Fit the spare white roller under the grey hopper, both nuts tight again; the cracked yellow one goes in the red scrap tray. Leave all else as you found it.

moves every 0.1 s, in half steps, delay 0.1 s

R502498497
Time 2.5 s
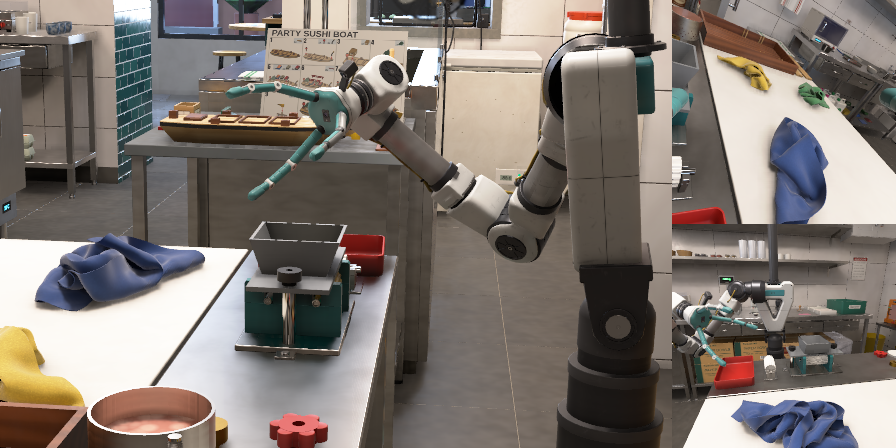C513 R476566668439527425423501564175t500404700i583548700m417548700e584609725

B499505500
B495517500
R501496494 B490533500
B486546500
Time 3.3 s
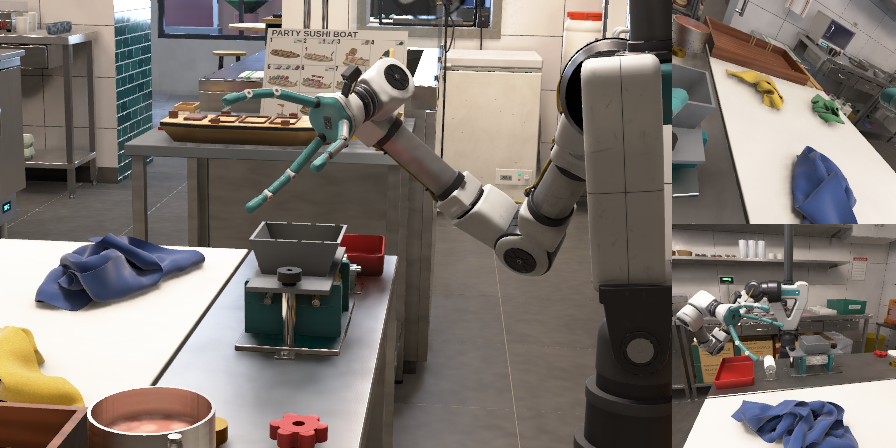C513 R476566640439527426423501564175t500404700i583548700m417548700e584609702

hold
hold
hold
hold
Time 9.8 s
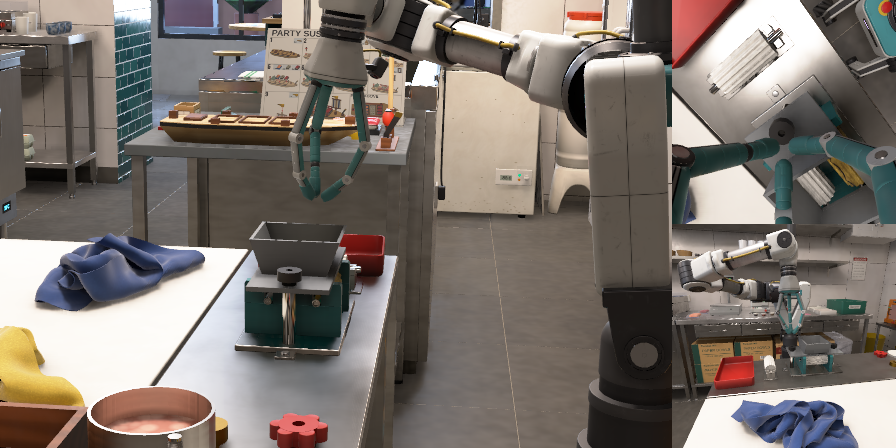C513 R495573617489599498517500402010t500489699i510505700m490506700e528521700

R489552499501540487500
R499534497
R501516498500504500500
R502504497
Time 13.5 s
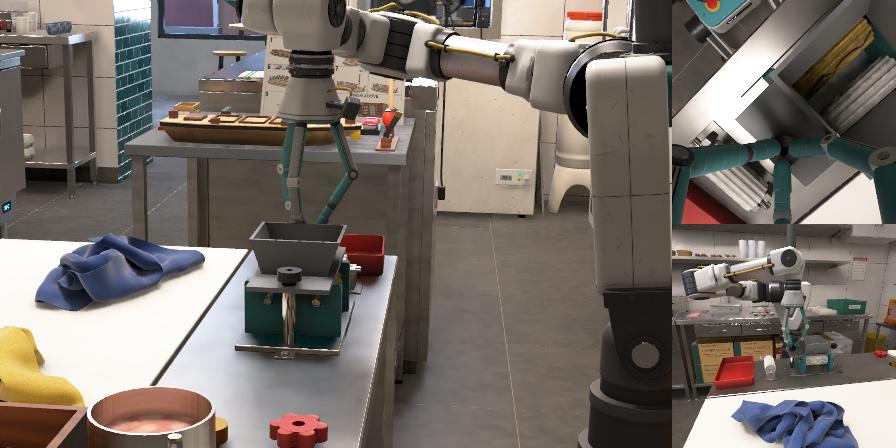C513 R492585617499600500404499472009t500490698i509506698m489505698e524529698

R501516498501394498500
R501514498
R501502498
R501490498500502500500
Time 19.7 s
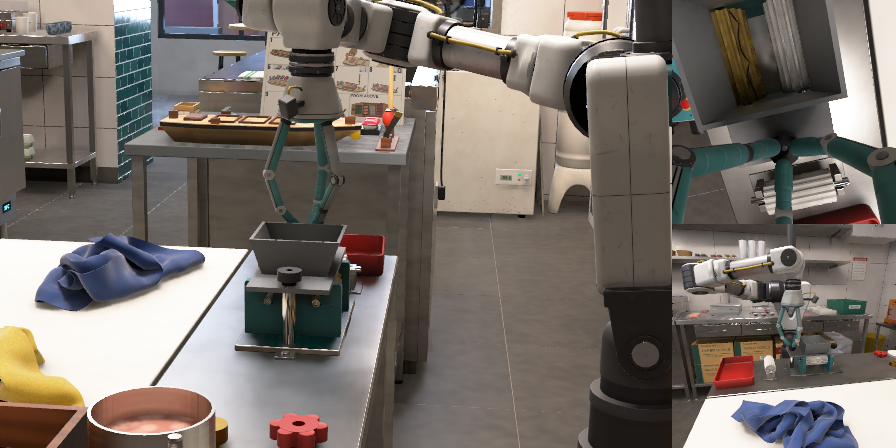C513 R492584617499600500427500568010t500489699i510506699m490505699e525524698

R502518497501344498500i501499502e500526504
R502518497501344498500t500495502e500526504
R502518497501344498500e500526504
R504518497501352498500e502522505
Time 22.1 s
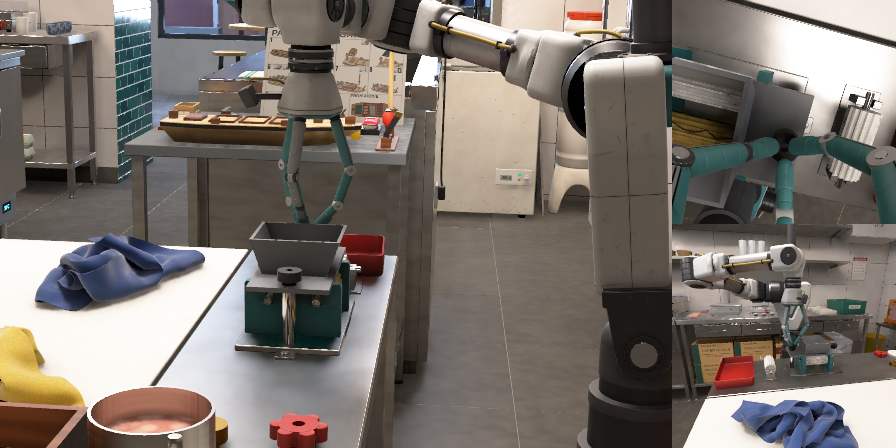C513 R492583617500600500547500588010t500488700i510505700m490506699e527518698

R502498497502656501500
R502498497500654500500
R502498497500654500500e509474500
R501498498500654500500
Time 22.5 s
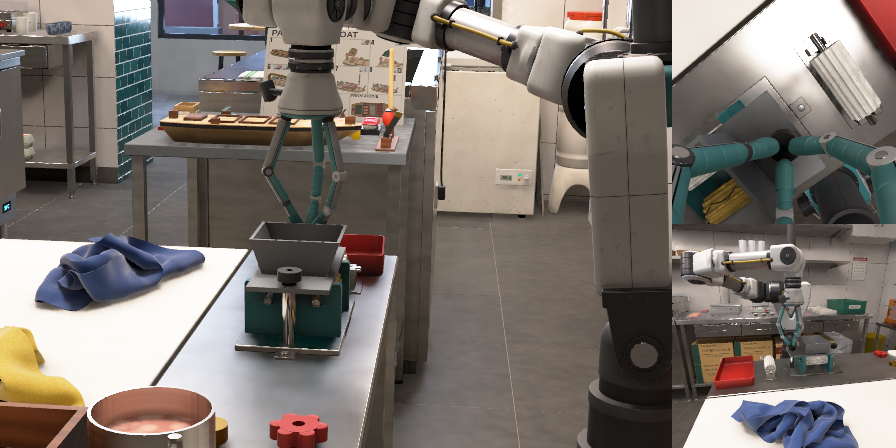C513 R492583617500600500598500517010t500488700i510505700m490506699e528514698

R501498498500656500500
R501498498500656500500
R502498497500656500500e511474501
R502498497500654500500
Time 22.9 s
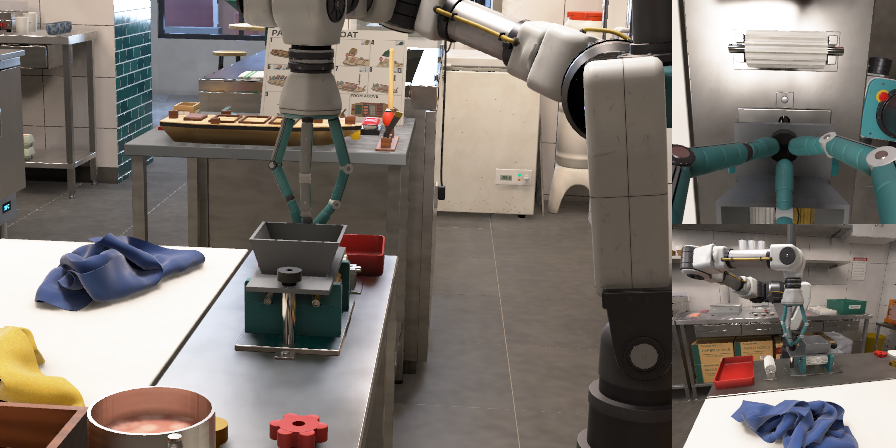C513 R492583617500600500575500434010t500488700i510505700m490506699e529509698

R502498497500654500500
R501500498500646500500
R501498498500606500500e508480498
hold
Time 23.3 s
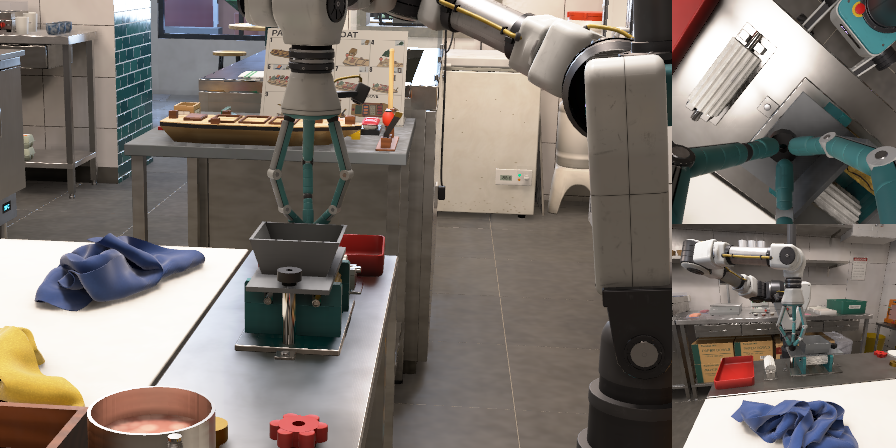C513 R492583617500600500496500400010t500488700i510505700m490506699e530504697

R502498497500520500500
hold
R501498498
hold
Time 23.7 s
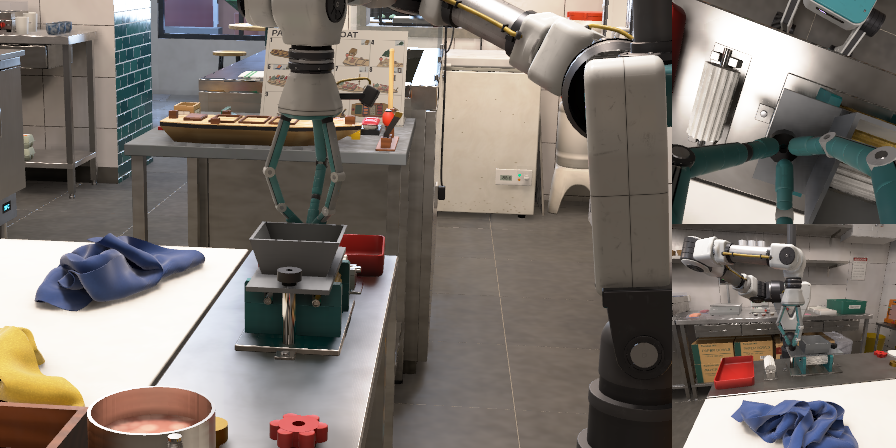C513 R492583617500600500471500404010t500488700i510505700m490506699e531503696

hold
R501508498
R501516498
R501520498
R501516498500492500500
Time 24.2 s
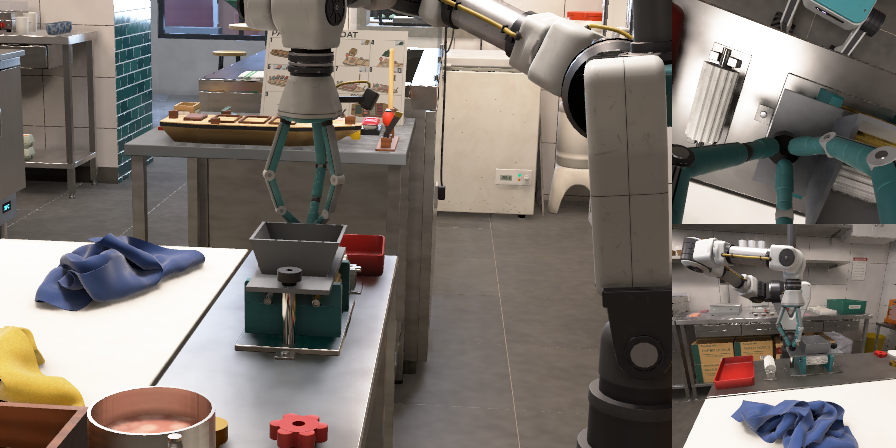C513 R492584617500600500471500404010t500488700i510505699m490506699e531503696

R501516498500450500500
R501516498500402500500
R501514498501366498500m500500501
R501514498501350498500e493534512
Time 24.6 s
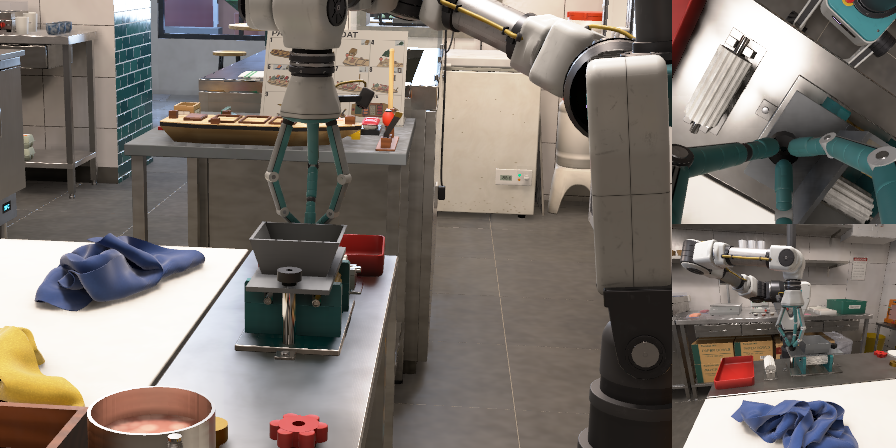C513 R492584617499600500503500400010t500488699i509506699m490506699e530505697

R499514497501346498500e492532507
R501516498500344500500e495532509
R501516498500344500500
R501516498500342500500t500501501
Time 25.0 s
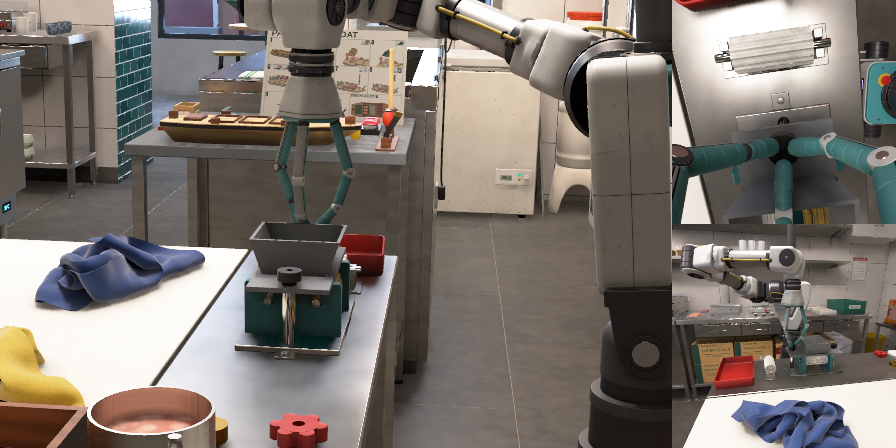C513 R492584617500600500579500439010t500488699i509506699m490506699e529509697

R502516497500342500500i501501501
R502516497503344499500m500500501
R502516497503344499500e494530503
R502516497503344499500i501500502e495528504
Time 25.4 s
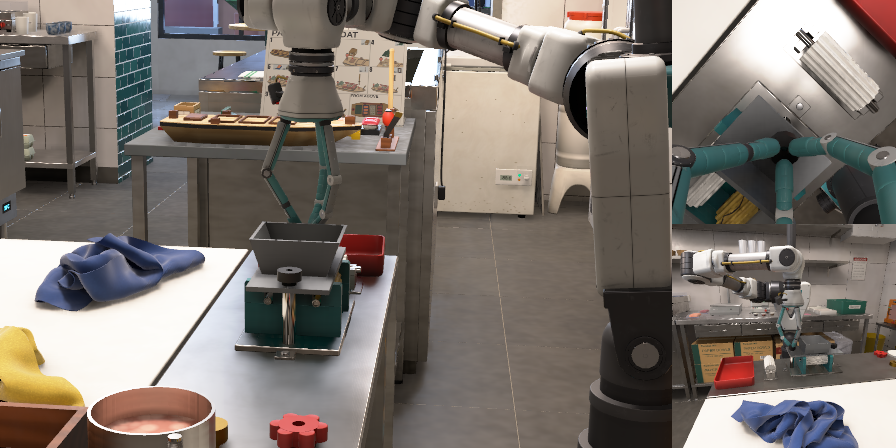C513 R492584617499600500597501523010t500489699i510506699m490506699e528514698

R502516497501344498500e497526505
R504516497501344498500m500499501
R504516497501344498500t500499500i502499501
R504516497501342498500
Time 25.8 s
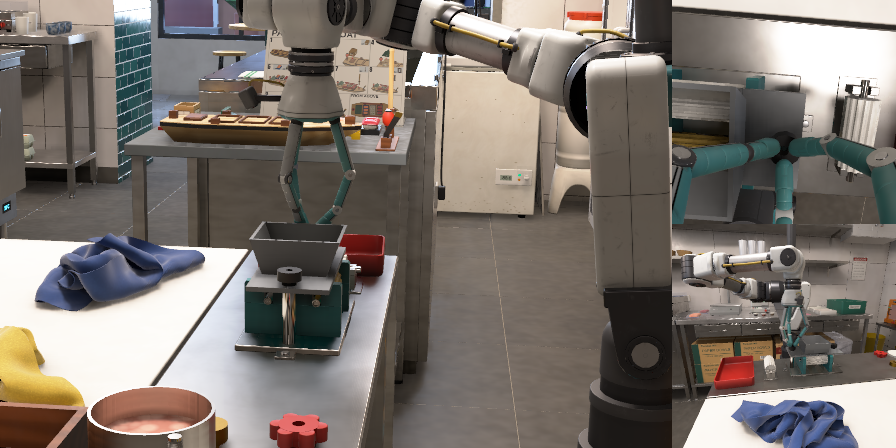C513 R492584617499600500543500590010t500489700i509506700m490506699e527517698

R504516497501342498500e497530505
R502516497500344500500e501526507
R502516497500344500500t500499501
R501516498500344500500
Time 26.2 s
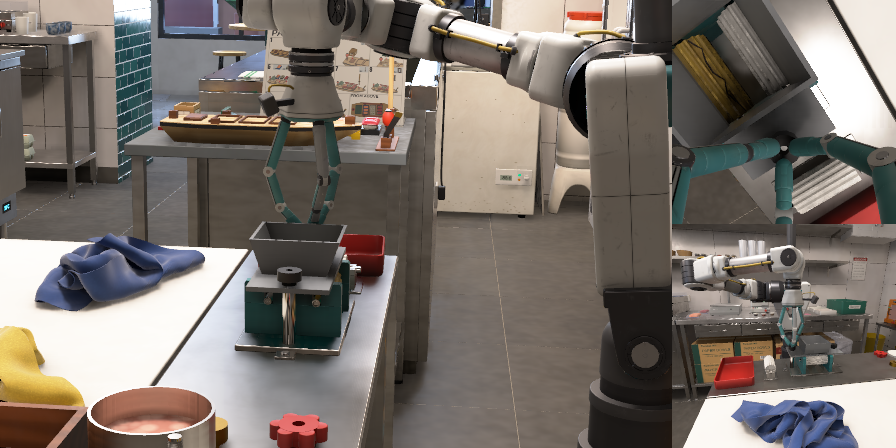C513 R492584617499600500456500590010t500489699i510506699m490505699e526520698

R501516498501344498500
R501516498501344498500t500498501
R502518497503344499500e498524503
R502518497502342501500e500524504
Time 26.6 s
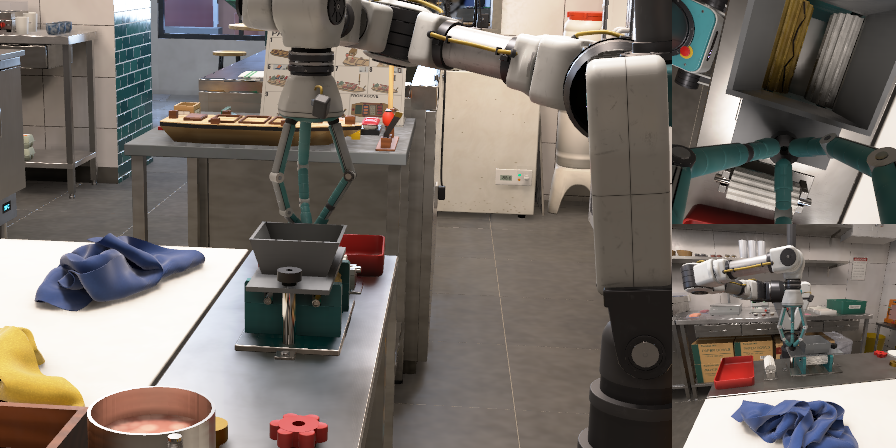C513 R492584617500600500403500522010t500489699i509506699m490505699e525524698

R502518497502342501500i503498502e499520502
R501518498501352498500t500498501e500524504
R501518498501394498500m500501501
R501516498501442498500t500498501m500502501
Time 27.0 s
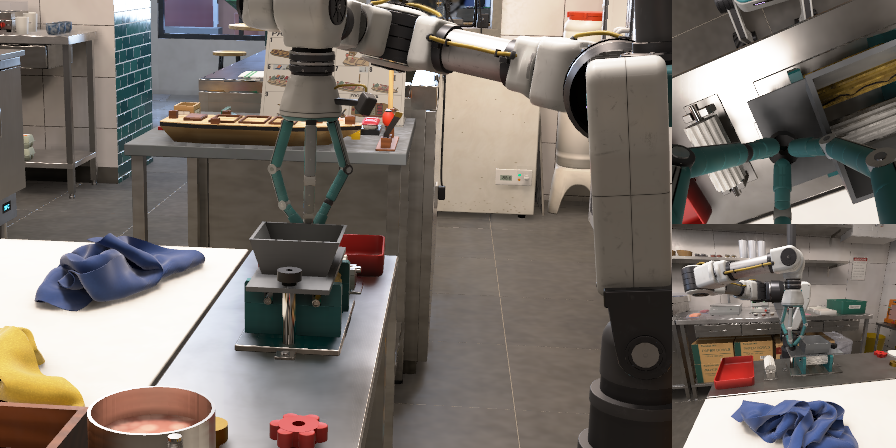C513 R492584617499600500420499440009t500489699i509506699m490504699e525526698

R503504499i504499501
R503492499501502498500m501503501
R503490499501548498500i505499501
R502490497500596500500m500503501
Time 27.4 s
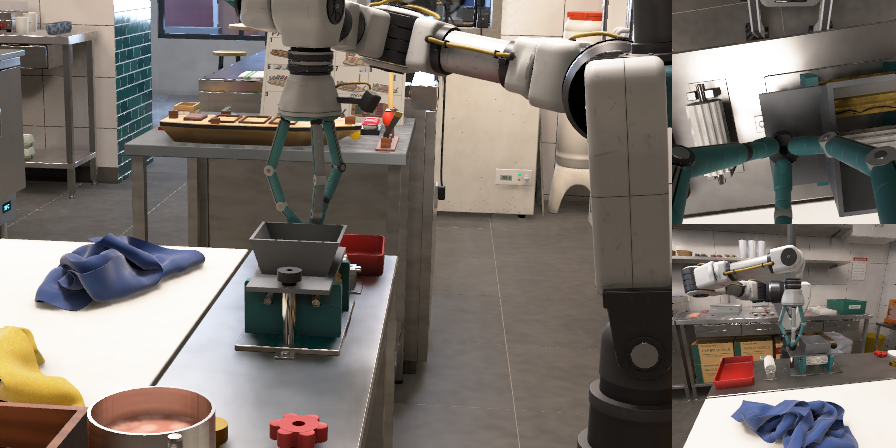C513 R492584617500600500429500430012t500487700i511505700m490506700e524526698

R502494497502634501500t500501500i499501500m500500499e507480504
R502496497502648501500t500501499i497501499m500499499
R501498498500654500500t500501499
R501500498500656500500
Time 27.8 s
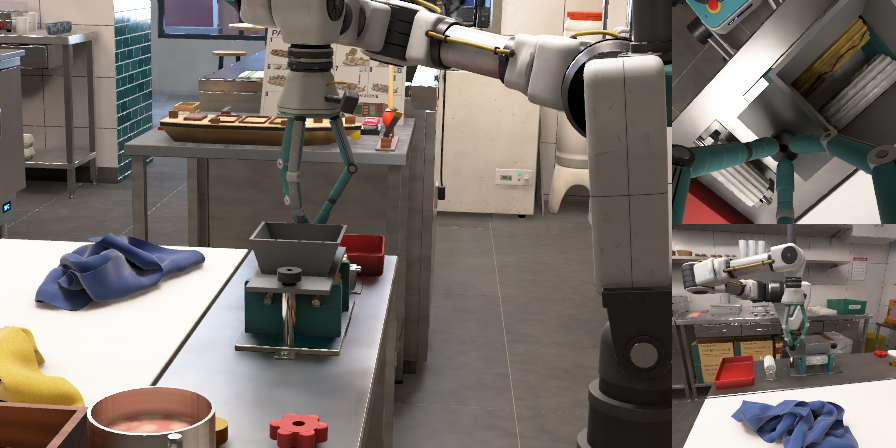C513 R492583617500600500400500495011t500488700i511506700m491506700e525523698

R501500498499656502500e510486508
R501498498500656500500
R504498497500654500500
R502498497500654500500e509480505
